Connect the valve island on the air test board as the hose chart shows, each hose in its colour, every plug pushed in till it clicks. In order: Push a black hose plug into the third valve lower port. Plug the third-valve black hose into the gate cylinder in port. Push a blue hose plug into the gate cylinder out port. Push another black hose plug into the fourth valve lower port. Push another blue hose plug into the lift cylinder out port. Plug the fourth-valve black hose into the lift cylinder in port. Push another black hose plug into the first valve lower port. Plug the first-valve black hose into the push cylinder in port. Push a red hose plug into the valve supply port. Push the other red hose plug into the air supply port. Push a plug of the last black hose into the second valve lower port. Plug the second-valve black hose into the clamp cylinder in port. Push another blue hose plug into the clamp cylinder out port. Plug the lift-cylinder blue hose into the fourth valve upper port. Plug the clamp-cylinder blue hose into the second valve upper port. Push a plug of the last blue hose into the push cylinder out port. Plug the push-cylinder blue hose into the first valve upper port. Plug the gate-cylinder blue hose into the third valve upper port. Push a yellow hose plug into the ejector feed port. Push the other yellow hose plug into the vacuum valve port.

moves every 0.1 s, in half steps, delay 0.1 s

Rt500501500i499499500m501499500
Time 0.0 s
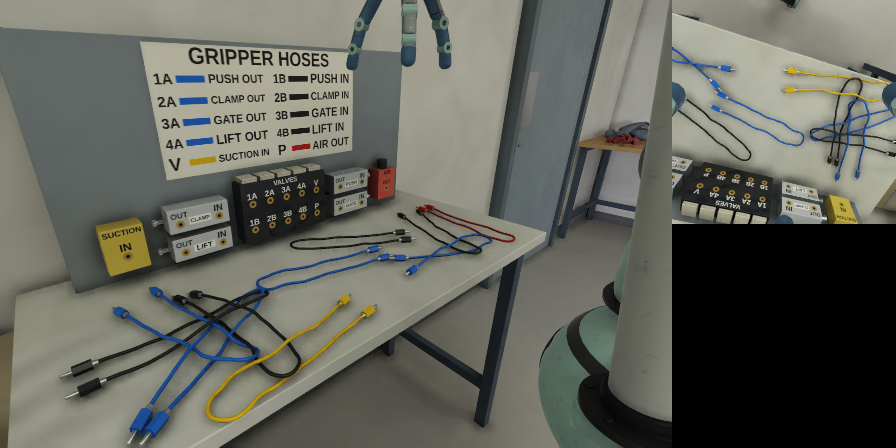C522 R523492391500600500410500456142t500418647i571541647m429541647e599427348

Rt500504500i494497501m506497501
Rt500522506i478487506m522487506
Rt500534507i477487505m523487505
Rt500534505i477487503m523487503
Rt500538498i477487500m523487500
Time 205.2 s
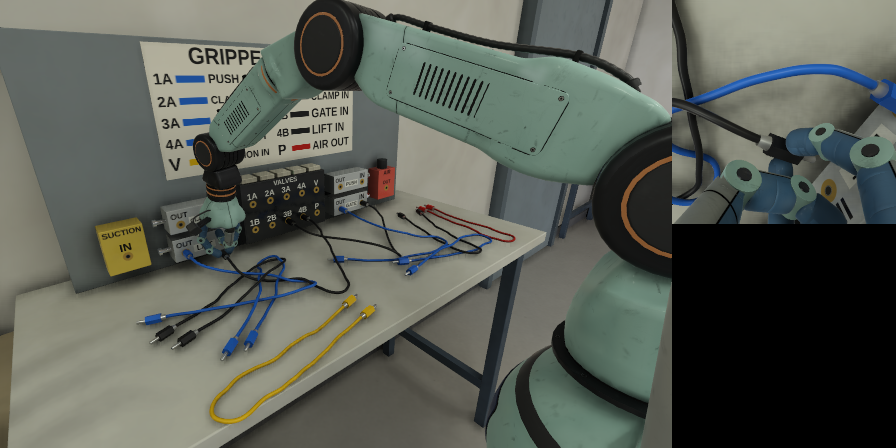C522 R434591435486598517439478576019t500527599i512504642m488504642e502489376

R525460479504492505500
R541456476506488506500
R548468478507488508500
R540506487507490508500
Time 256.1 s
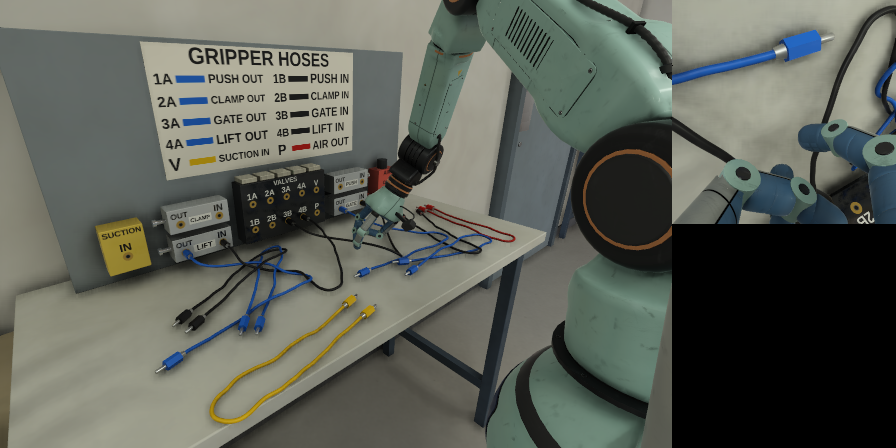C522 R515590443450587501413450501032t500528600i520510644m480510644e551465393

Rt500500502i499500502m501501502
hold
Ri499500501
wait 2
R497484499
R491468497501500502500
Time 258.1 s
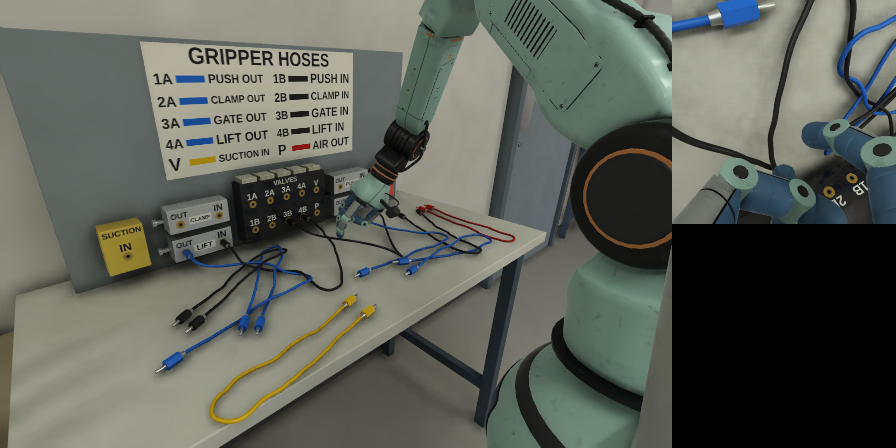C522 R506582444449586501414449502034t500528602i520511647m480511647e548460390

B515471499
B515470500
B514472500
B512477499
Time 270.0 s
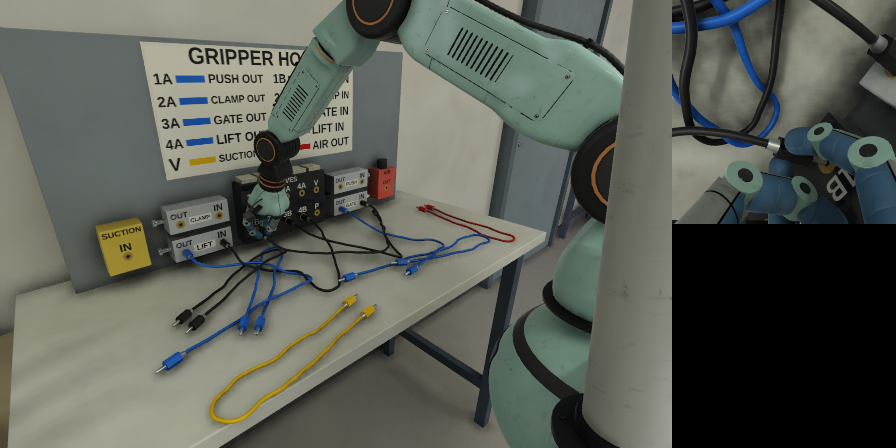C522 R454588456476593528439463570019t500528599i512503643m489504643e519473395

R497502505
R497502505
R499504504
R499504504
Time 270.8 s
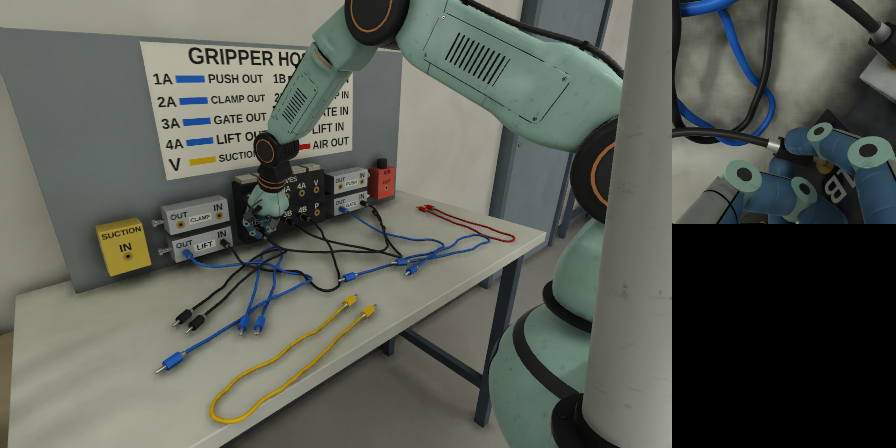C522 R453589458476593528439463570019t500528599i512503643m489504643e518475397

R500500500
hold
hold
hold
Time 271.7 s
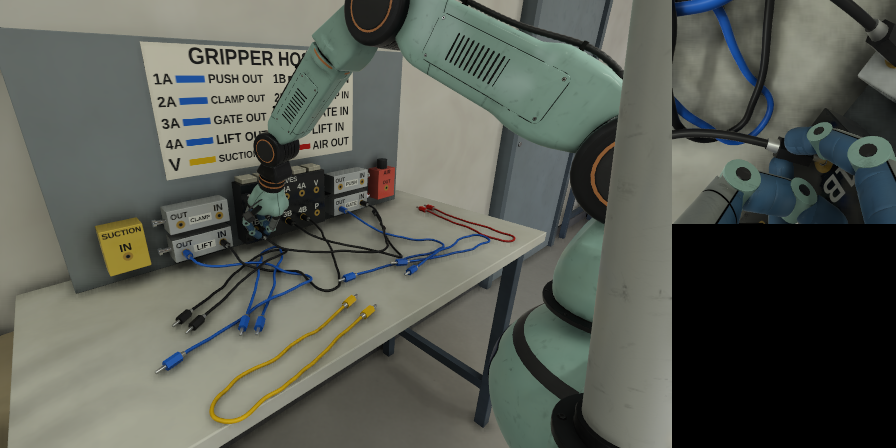C522 R453589458475593529440462570019t500528599i512502643m489504643e518475397

R495486497509504510500
R495488497
R497494499
hold
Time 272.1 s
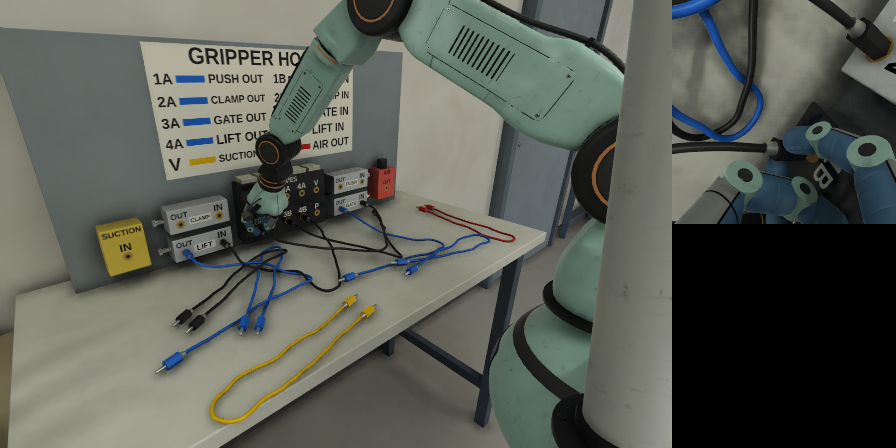C522 R452587458472590534443456570019t500528599i512501642m488502643e519472395

hold
hold
hold
hold
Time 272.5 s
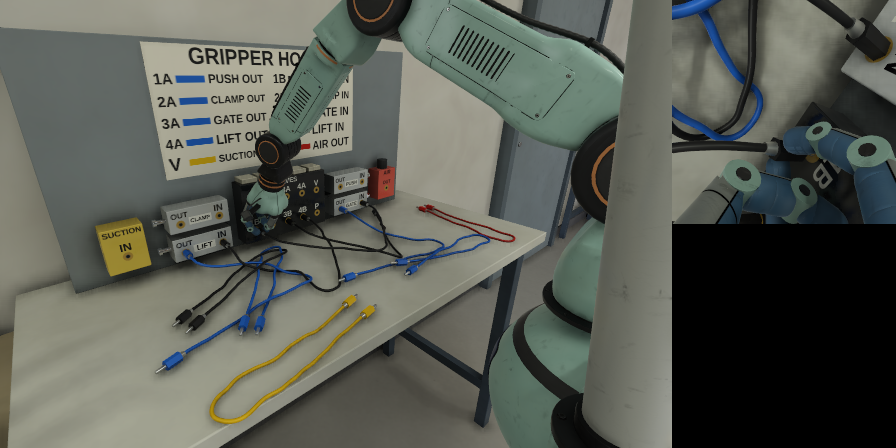C522 R452587458472590533443456570019t500528599i512501643m488502643e519472395

hold
hold
hold
hold
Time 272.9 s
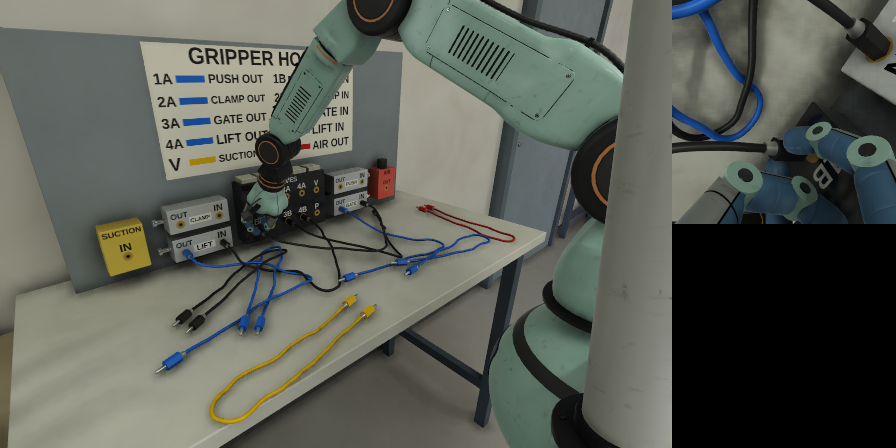C522 R452587458472590533443456570019t500528599i512501642m488502643e519472395

hold
hold
R498502501502502499500
R494502502
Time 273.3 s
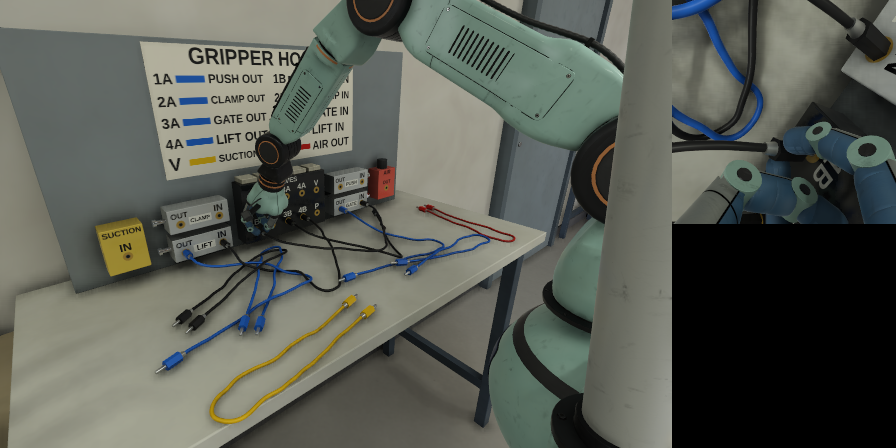C522 R452587458472590534443456570019t500528599i512501642m488502643e519472395

R491500505
R490498509
R489496512
R488496514
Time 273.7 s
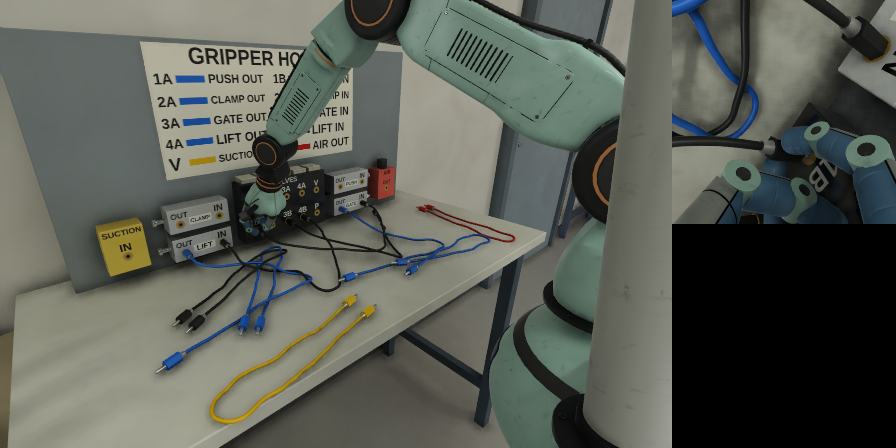C522 R451587458473590534443456570019t500528599i512500642m487500642e518474395

R488498514
R491498511
R493498511
R492498509
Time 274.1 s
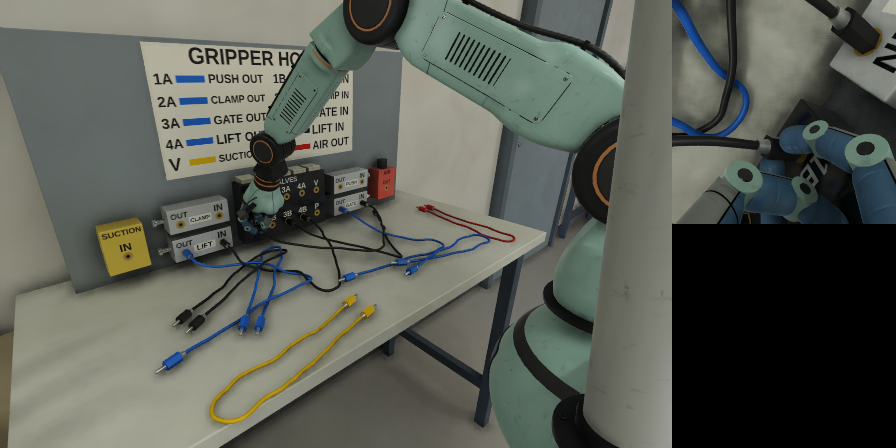C522 R450587460473590534443456570019t500528599i512499641m487497642e518475396

R497498503
R501498497
hold
hold
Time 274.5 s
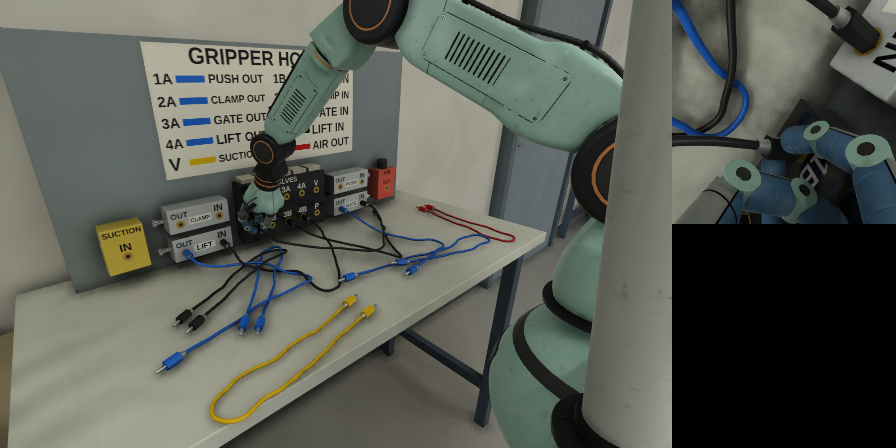C522 R450587460473590534444456570019t500528599i512500642m488499642e518475396

hold
Rt500500502i506504499m494504499
Rt500499500
Ri506503499m494503499
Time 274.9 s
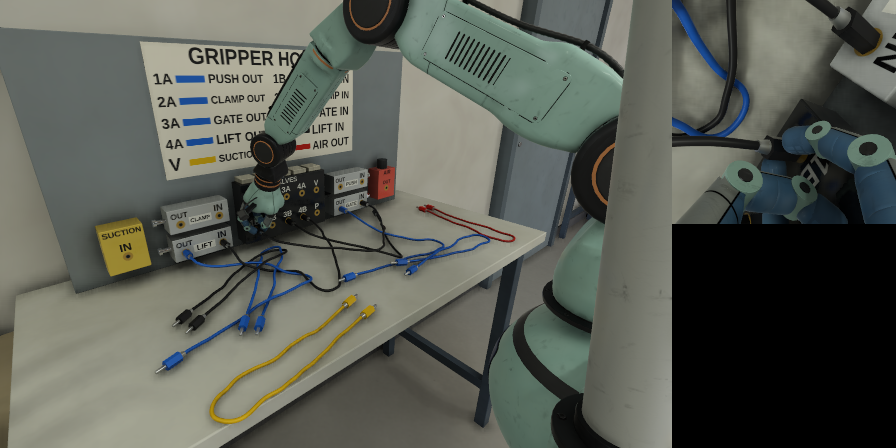C522 R450587460472590534444456570021t500528600i513502641m486500641e518475396

R502502499t500500499i507505500m493505500
Ri506507504m494508504
Ri502506504m498507504
R500500500t500500501i499503503m502504503
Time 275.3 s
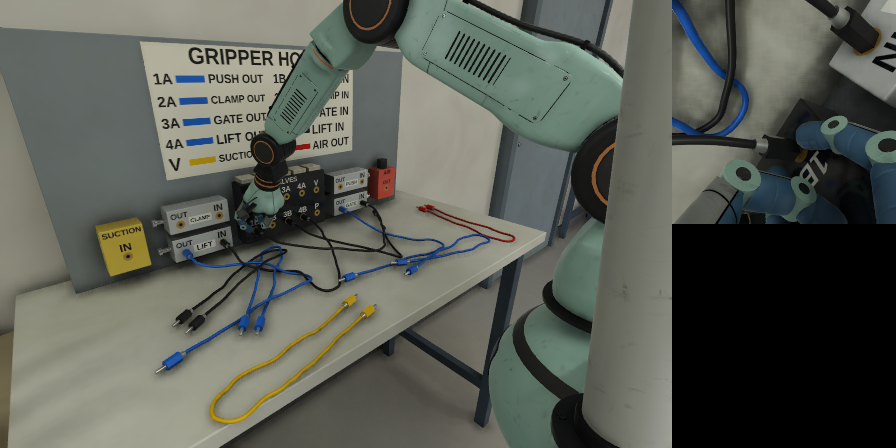C522 R450587460472590534444456570033t500528599i521508643m478507643e518475396

Ri499502502m503503502
Rt500500502m506504502
Rt500501502m506505502
Rt500501502i500501502m505507502
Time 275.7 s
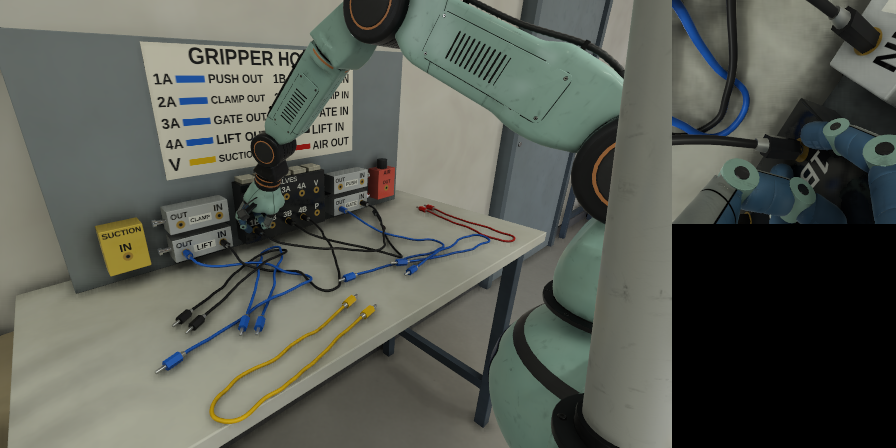C522 R450587460472590534444456570032t500528601i520511646m481510646e518475395

Ri499500501m502507502
R498500501i499500500m498508500
R504502494m495507499
R510502486m495505499
R514502485503500501500m492501498
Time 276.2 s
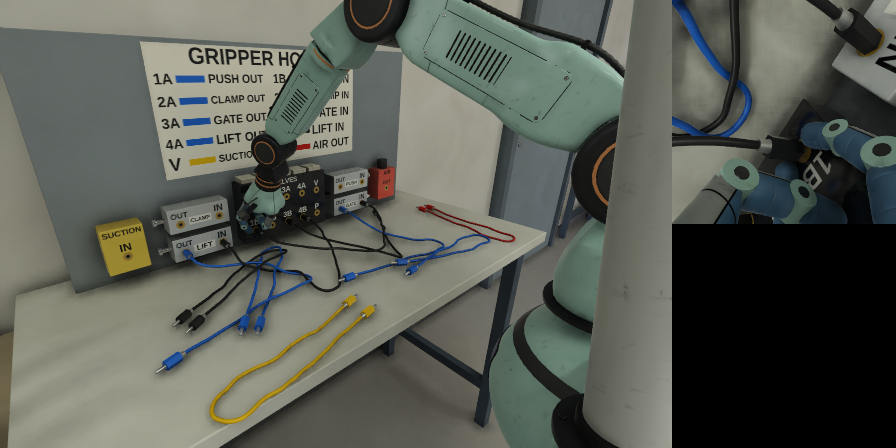C522 R450587459472590535444456570033t500529602i520511646m483514647e518474395

R516504484m498496499
R516504484m501496500
R514504485m503497501
R508502491
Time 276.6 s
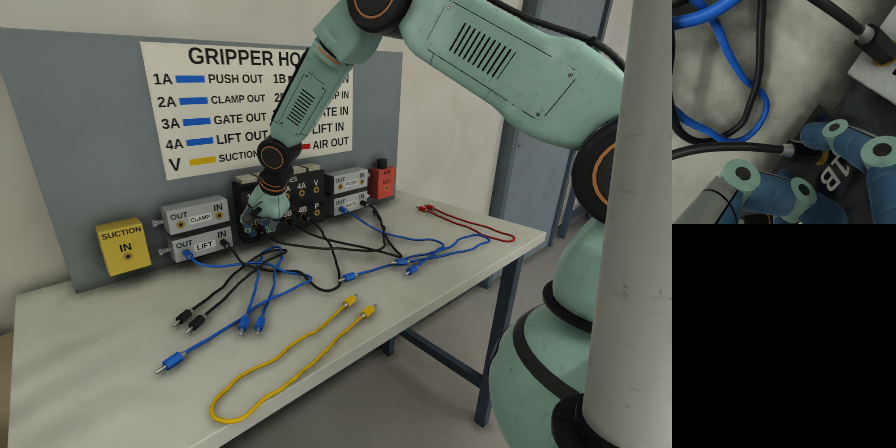C522 R454588456472589535444455569036t500529602i520511646m478513646e519471394

R503500497500498500500
R500500500
hold
Ri494497501m506496501
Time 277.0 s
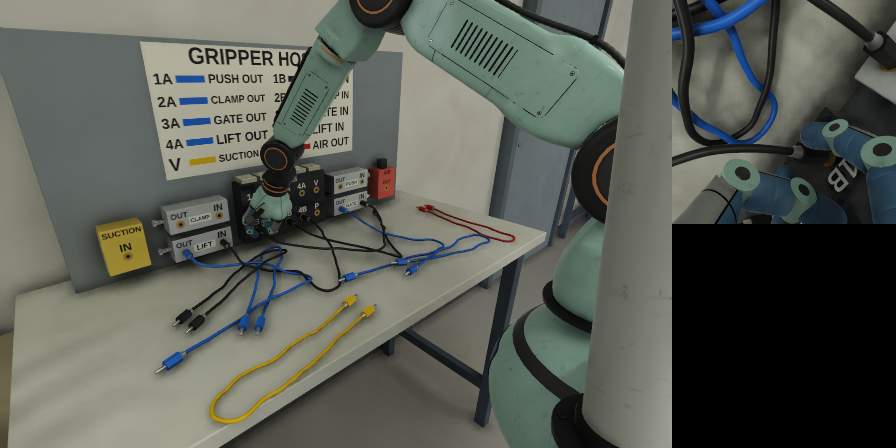C522 R455588455471589535444455569034t500529602i520511646m480512646e520470394

hold
Ri494497501m506496501
Ri493496499m508496499
Ri492495498m509495498
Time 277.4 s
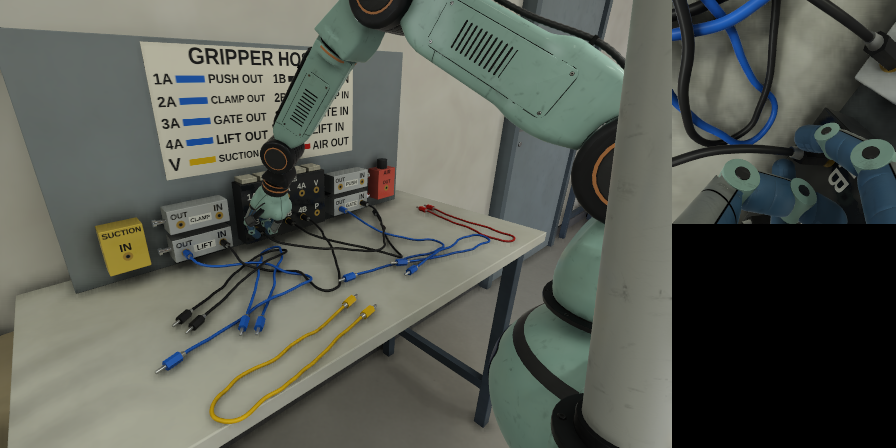C522 R455588455471589535444455569026t500529602i515508647m485508648e520470394

Ri492496498m508496498
Ri493496498m508496498
Ri491496497m510495496
Ri490496496m512495495
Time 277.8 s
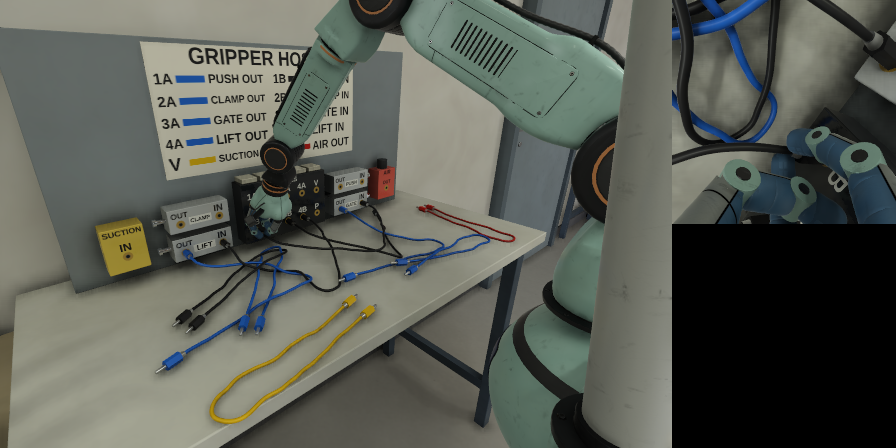C522 R454588455471589535444455569018t500529602i510505647m490505647e520470394

Ri488496495m514495493
Rt500499497i486496493m515495492
Ri484497492m515496492
Ri484498492m516497492
hold
R497498503
R494496506
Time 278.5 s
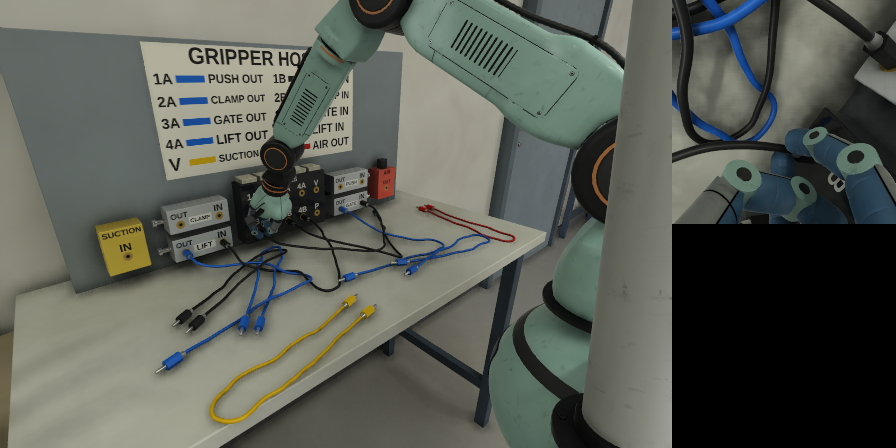C522 R454588455471589535444454569016t500528599i509504648m491504648e520470394

R491496511
R488496514
R486494515
R484494516t500501502i493506498m507506498
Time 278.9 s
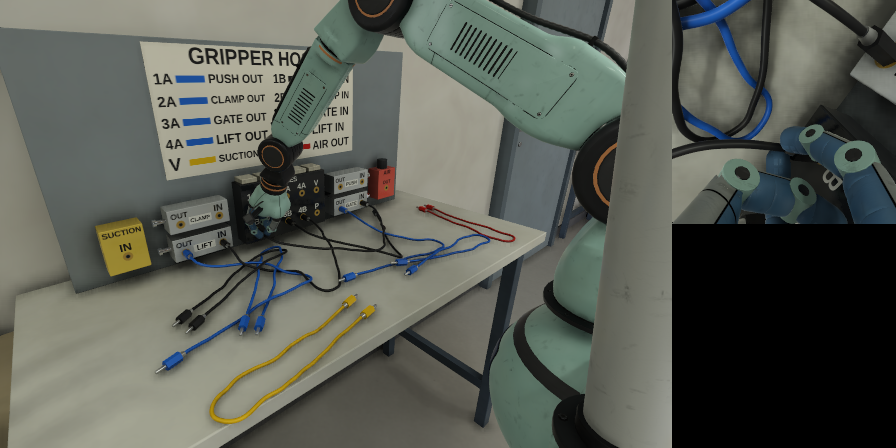C522 R453587456472589535443455569015t500528600i509499646m491499646e519471394

R487496517t500500499i491508498m508509497
R485496520i491508498m507509497
R485500520
R487502517i493509501m507509500
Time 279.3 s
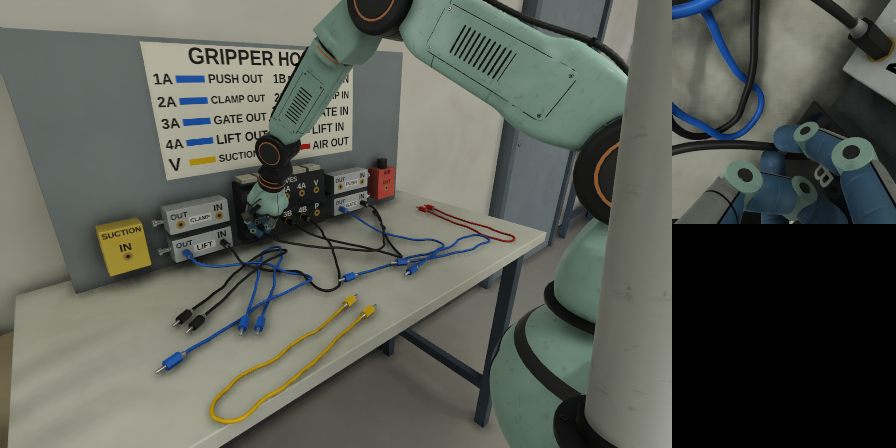C522 R452587458472590535443456569017t500528599i509494644m490495644e519473395

R485500513t500500501i495510503m507509502
R483498512
R485496511
R487494513
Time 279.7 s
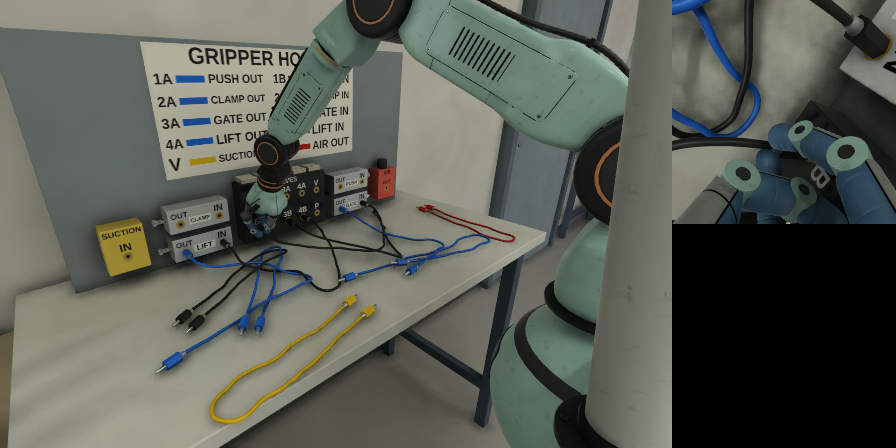C522 R452587458472590535443456569019t500528599i509491644m490492644e518473395

Rt500501502i496511500m505510501
Ri498512501m504511502
Rt500500499i499512501m503511502
Ri499512501m502512502
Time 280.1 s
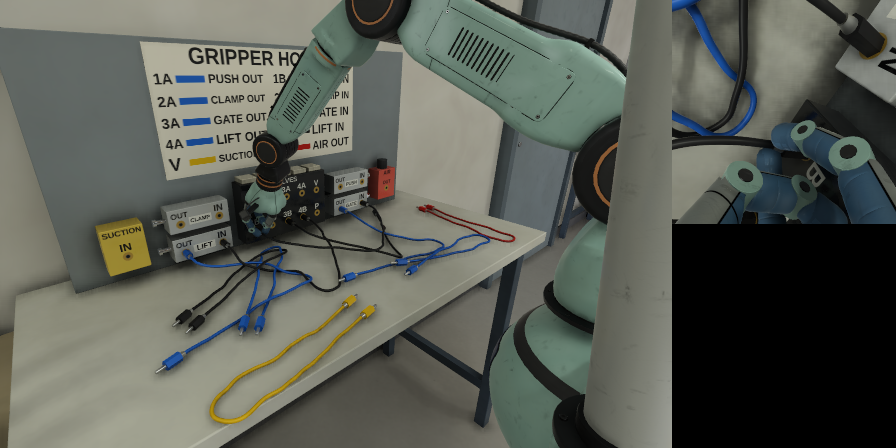C522 R451586459472590535443456569019t500528601i510494644m490493644e518473395

R494498506i499512502m501513503
R502500499i498512504m500513504
R510502491
R512504486
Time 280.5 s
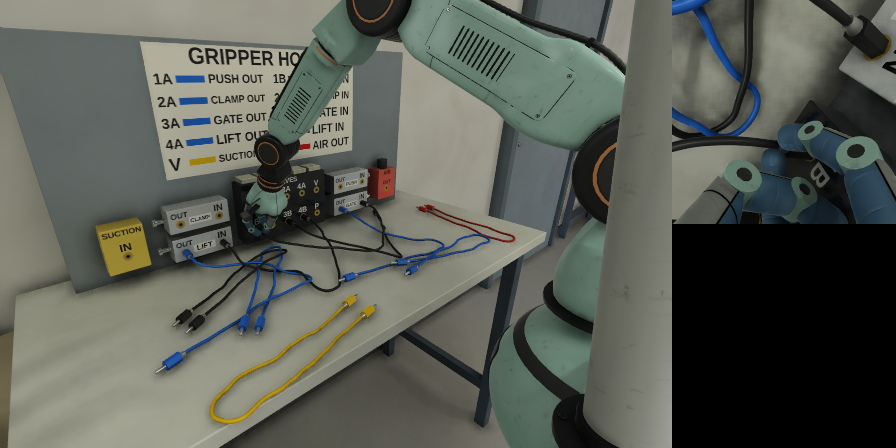C522 R452587458472589535443455569017t500528599i511499646m491498646e519473395

R511506484t500500501i489506498m508506498
R509506489t500500502i485502495m512503495
Rt500500503i484498493m514499493
Rt500500501i484495492m515495492
